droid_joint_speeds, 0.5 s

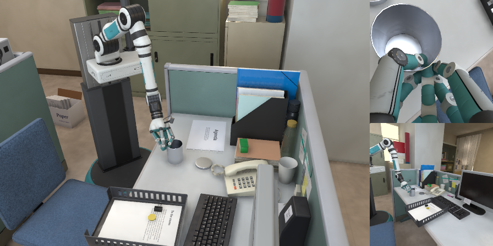R joints -10 51 119 -148 31 -78, 617 29 71, 62 -17 -76, -50 -84 -22, 13, tips 0 -24 146, 5 0 145, -6 4 147, 1 -12 142, -13 -4 142. Torso joints 738. Camera 1739 -509 999, -73 43 -54, 53 85 -3

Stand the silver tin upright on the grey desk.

[0.00, 0.00, 0.00, 0.00, 0.00, 0.00, 0.92, -0.002, -0.038, 0.020, 0.041, -0.009, 0.029, 0.019, 0.049, 0.027, -0.007, 0.001, 0.003, -0.024, -0.006, 0.014, 0.000]
